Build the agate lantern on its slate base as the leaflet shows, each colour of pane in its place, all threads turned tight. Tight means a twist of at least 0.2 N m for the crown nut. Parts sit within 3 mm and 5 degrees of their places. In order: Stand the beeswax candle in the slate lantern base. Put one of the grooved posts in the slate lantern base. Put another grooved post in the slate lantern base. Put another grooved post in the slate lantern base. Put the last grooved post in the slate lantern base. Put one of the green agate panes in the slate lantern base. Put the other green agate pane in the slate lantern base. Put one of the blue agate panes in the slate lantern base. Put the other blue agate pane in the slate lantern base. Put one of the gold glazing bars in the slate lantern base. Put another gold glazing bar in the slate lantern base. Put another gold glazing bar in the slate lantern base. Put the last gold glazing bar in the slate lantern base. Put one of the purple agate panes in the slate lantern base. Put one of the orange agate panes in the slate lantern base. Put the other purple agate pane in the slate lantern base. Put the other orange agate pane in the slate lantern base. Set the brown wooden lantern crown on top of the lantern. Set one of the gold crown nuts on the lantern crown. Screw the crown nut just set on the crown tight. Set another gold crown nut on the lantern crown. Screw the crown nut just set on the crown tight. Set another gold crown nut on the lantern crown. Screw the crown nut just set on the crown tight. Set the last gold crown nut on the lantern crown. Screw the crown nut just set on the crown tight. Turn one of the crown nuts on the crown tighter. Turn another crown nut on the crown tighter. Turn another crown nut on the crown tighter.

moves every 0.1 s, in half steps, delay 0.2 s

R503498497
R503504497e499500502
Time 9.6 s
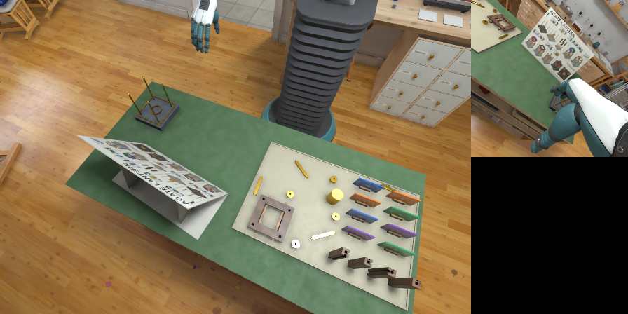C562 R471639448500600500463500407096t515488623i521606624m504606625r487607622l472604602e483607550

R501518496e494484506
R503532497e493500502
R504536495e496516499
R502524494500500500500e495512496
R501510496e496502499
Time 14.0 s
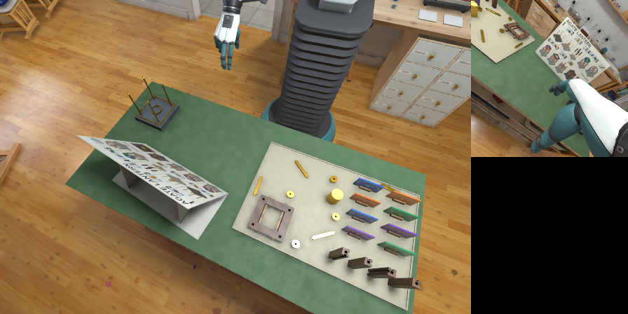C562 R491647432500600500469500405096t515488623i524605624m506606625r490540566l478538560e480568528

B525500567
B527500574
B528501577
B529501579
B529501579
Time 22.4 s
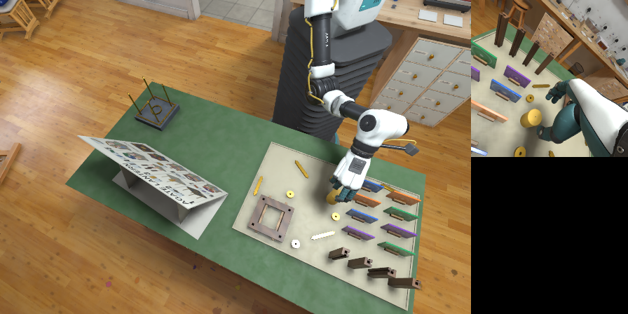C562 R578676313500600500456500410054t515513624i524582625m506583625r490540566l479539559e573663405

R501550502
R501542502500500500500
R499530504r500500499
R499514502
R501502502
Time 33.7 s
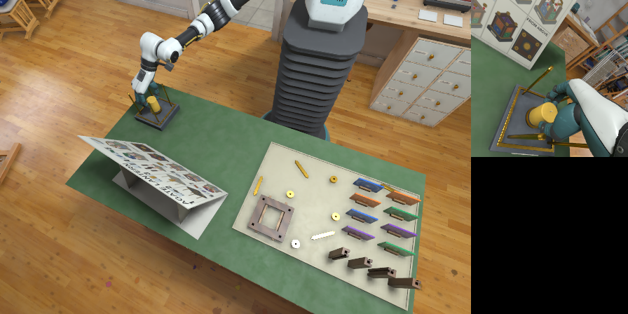C562 R404683415498600501435500424033t515522624i525569625m506570625r490543556l478542551e475643493

hold
R502498501498500499500
R501502502496500499500
R503504503
R504506501
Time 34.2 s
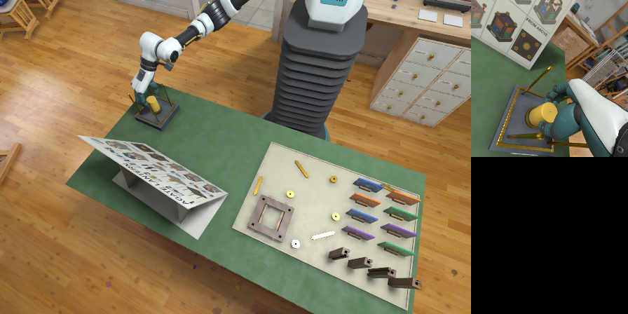C562 R404683415498600501435500424033t515522624i525569625m506570625r490543556l478542551e475642493

R504508501t502516497i498493498
R502506501
hold
hold
hold
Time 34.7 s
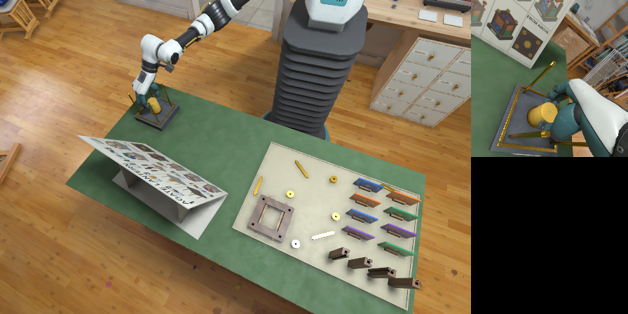C562 R404686415499600500435499424033t516521624i524569625m506569625r490543556l478542551e475643493

Rt501508499i500496500m500496499
Rt499500500i500499500m500499500
Rt500498500i500502500m500502500
Rt500496500i500504500m500504500
Rt500493500i500509500m500510500r500499502l500499501
Ri500508500r500497503l500499504
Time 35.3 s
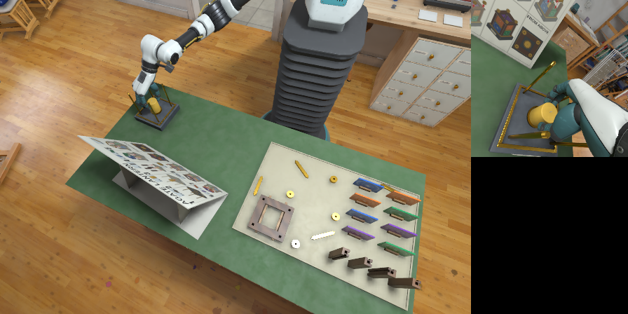C562 R404686415499600500435499424037t516519625i524571625m506571626r490543556l478542551e475643493

Rt500497500r500498506l500499503
Rm500501500r500499504l501499505
Rt500501500l500500503
Rr500500502l500500503
R504480501r500500502l500500502
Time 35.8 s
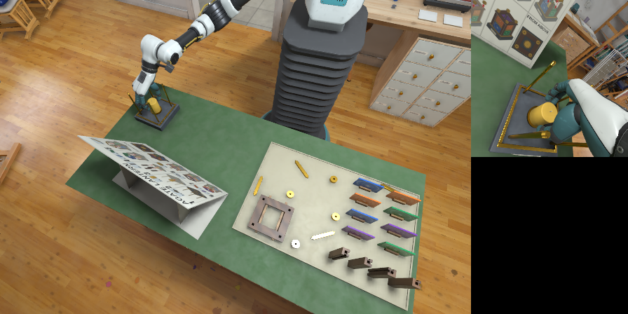C562 R404686415499600500435499424051t515514625i524579626m506580626r490541561l478540556e475643493

R504450501r500500502
R502418501r500500502
R502394501r500500502l501500501
R504380501r500500502
R504376501l500499501
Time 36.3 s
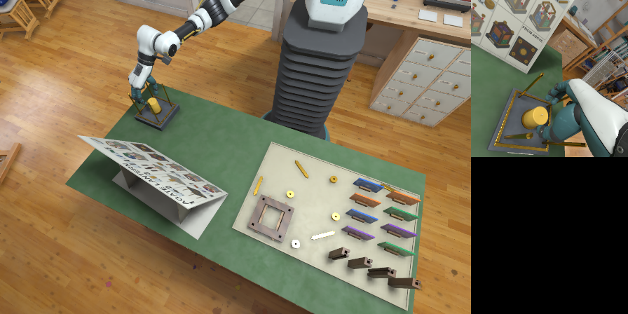C562 R403675415498600500435499424050t515514625i524580626m506579626r490540564l478540558e473639495

R502376501l500499501
R502378501
R504392501
R504416501
R504446501
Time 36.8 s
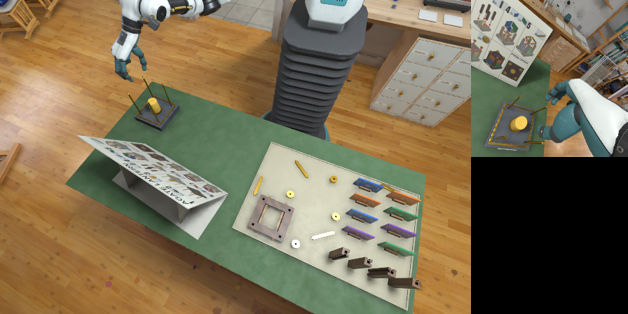C562 R403643415498600499435499424050t515514625i524580626m506579626r490540566l478539560e466627493

R504476501
hold
hold
hold
Rt499499500i499501500m500499499
Rt500494500i498508501m499490495
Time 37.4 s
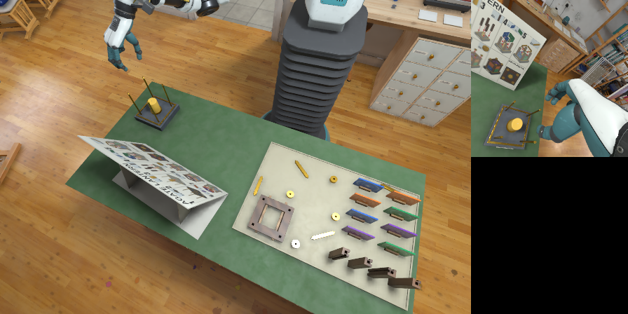C562 R404634415499600500435499424050t515514625i524580626m506579626r490540566l478539560e465624488

R502496501t499485501i495517501m499473480
Rt500478499i495521499m500467461
Rt500480498i494518497m501476457
Ri496510497m501490470
Rm501499488
Rm500500495
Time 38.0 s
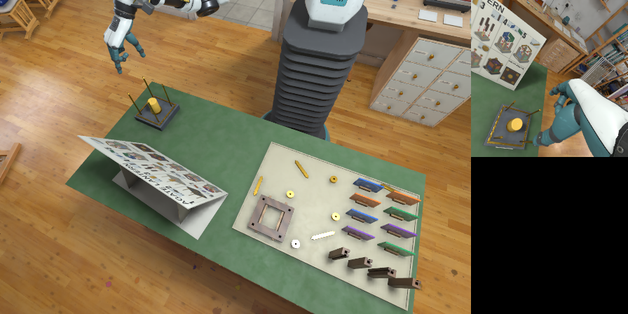C562 R404634415499600500435499424065t515494624i518601625m505545588r490540566l478539560e465624488

Rt500499500i499500500m500500498
hold
hold
hold
B501500502
B502501507
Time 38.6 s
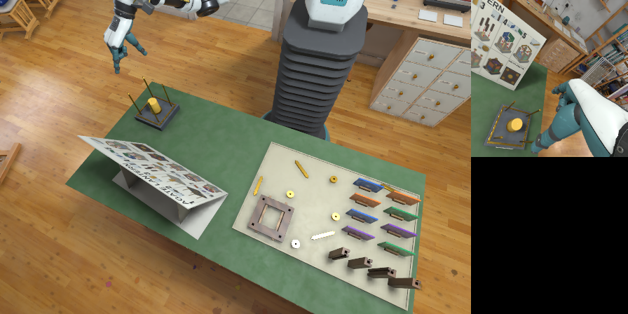C562 R404634415499600500435499424072t515488623i515606624m506543574r490540566l478539560e465624488

B504502515
B507503524
B509504532
B511506540
B513507547
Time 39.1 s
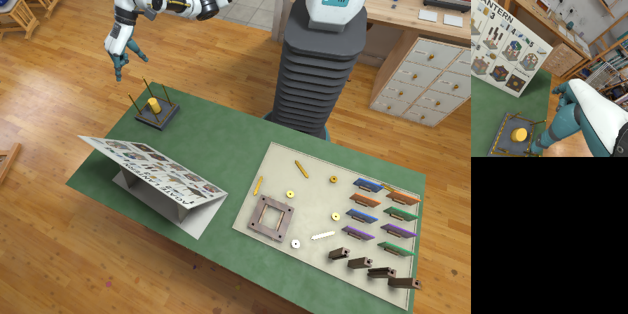C562 R408634403499600499439499421072t515488623i515605624m506543574r490540566l478539560e465624481

B515507553
B516508559
B518509565
B519510571
B520511574
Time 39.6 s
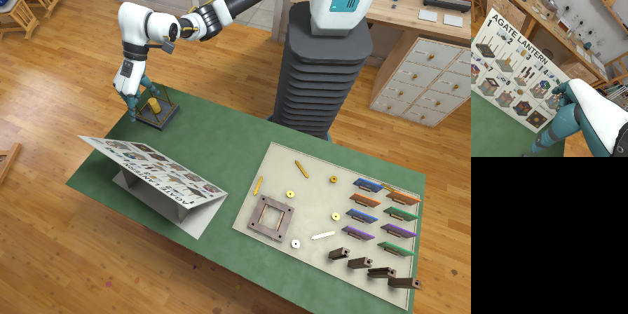C562 R428634361499600499456499410072t515488623i515605624m506543574r490540566l478539560e469624451

B521512577
B522512580
B523512583
B523512584
B522512584
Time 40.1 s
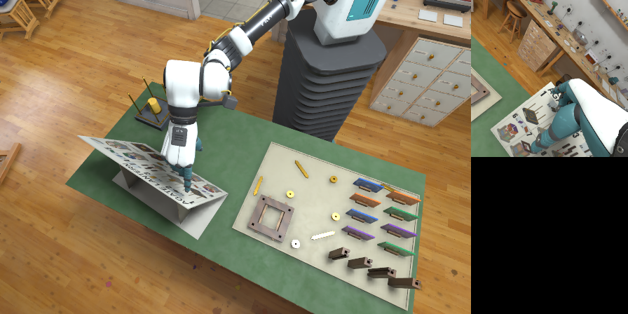C562 R473634308499600499483499401072t515488623i515605624m506543574r490540566l478539560e486624407

B522512583
B522512581
B522512578
B521511575
B519510571
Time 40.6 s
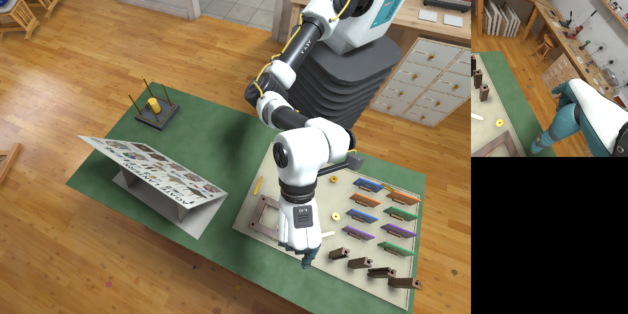C562 R535634268499600499514499401072t515488623i515605624m506543574r490540566l478539560e517624365

B518510567
B516509560
B515507555
B513506548
B511506540
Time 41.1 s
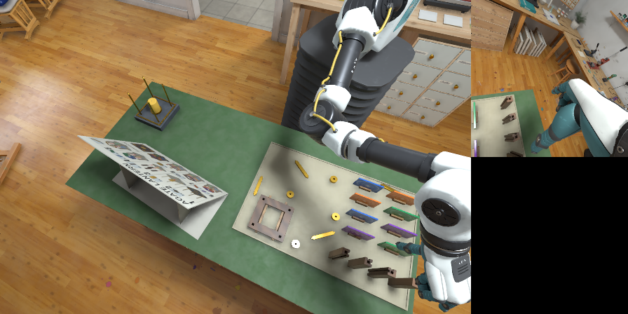C562 R593634251500600499539499408072t515488623i515605624m506543574r490540566l478539560e552624340

B509505533
B507503525
B505502517
B502501508
hold
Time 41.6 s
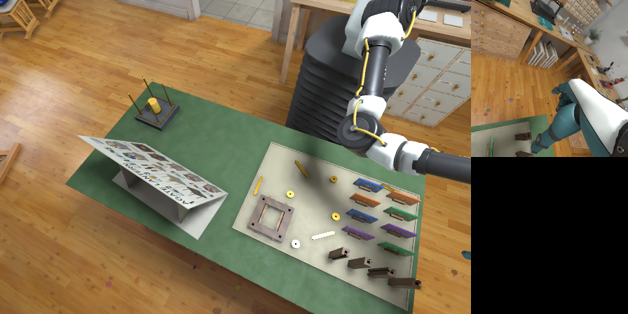C562 R624634248500600499550499414072t515488623i515605624m506543574r490540566l478539560e574624330

hold
hold
hold
R501498502500502500500t500503501i500499500
R495504503500510500500t500514502i500489502
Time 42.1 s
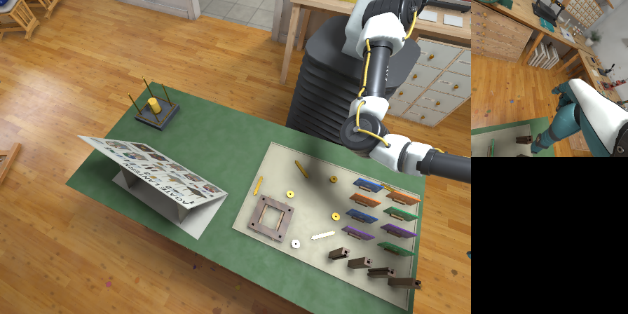C562 R625634248500600499551499414072t515488623i515605624m506543574r490540566l478539560e576624329

R489510503500520500500t500513501
R484514504500526500500t500512500i500485501
R482514503500528500500t500509499i500488500
R484514504500530500500t500511500i500490500
R484516504500530500500t500514500i500489500
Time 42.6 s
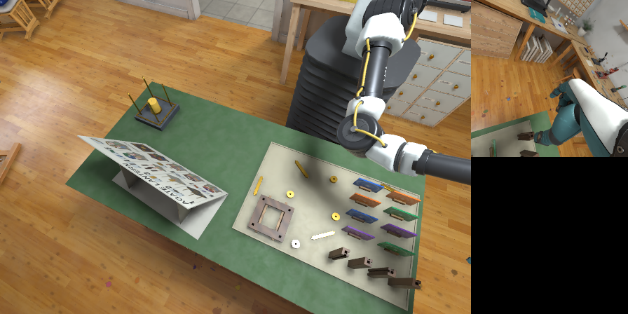C562 R623637247500600499537499407050t515503624i515591626m506543574r490540566l478539560e574625330

R484518504500528500500t500513500i500489500
R484516504500528500500t500510500i500489500
R484518504500530500500t500502500i500497500m500500499l500500499
R484520504500528500500t500501500i500496500m500501500
R484522504500528500500t500498500m500501500
